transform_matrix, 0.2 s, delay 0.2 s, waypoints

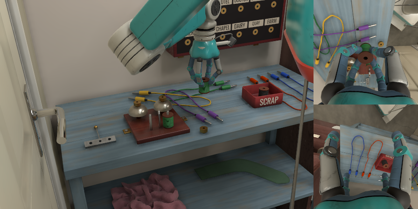R 483 15 981, 0 0 -100, 0 100 0, 126, tips 0 -73 123, 72 0 123, 0 72 123, -72 0 123. L 340 382 936, -1 -1 -100, -27 -96 1, 26, tips 0 19 122, 19 0 123, 0 -20 123, -20 0 123. Base. Camera -566 302 1324, 86 22 -45, 22 -97 -5
right matrix: -1.000 0.001 -0.002 0.483 0.001 1.000 0.000 0.015 0.002 0.000 -1.000 0.981; gripper: 0.126; thumb: 0.000 -0.073 0.123; index: 0.072 0.000 0.123; middle: 0.000 0.072 0.123; ring: -0.072 0.000 0.123
left matrix: 0.964 -0.266 -0.006 0.340 -0.266 -0.964 -0.007 0.382 -0.004 0.008 -1.000 0.936; gripper: 0.026; thumb: 0.000 0.019 0.122; index: 0.019 0.000 0.123; middle: 0.000 -0.020 0.123; ring: -0.020 0.000 0.123
base: 0.000 0.000 0.000

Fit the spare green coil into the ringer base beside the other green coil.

right matrix: -1.000 0.001 0.000 0.483 0.001 1.000 0.000 0.014 0.000 0.000 -1.000 0.981
left matrix: 0.956 -0.292 -0.005 0.309 -0.292 -0.956 -0.001 0.425 -0.004 0.002 -1.000 0.937; gripper: 0.011; thumb: 0.000 0.002 0.112; index: -0.010 0.000 0.105; middle: 0.000 0.008 0.105; ring: 0.010 0.000 0.105
base: -0.001 0.000 0.000
